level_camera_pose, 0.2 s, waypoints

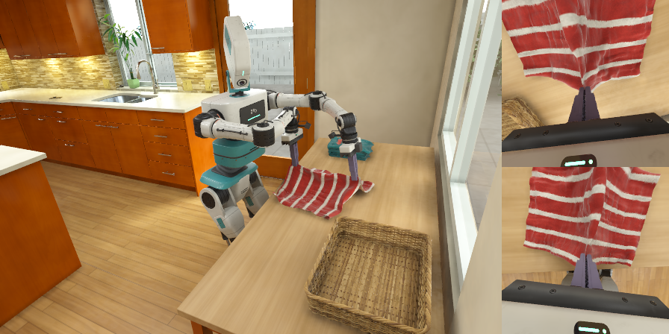R 174 651 1409, 8 99 -6, -61 0 -79, 2. L 414 653 1226, 15 98 -12, 61 1 79, 3. Base. Camera 1558, -3 42 91, 100 8 0
R544663602508599494439500421002 L604663556515598488561501579003 B500500500

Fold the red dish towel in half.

R543653602508599494441500419002 L604654557515598488559501581002
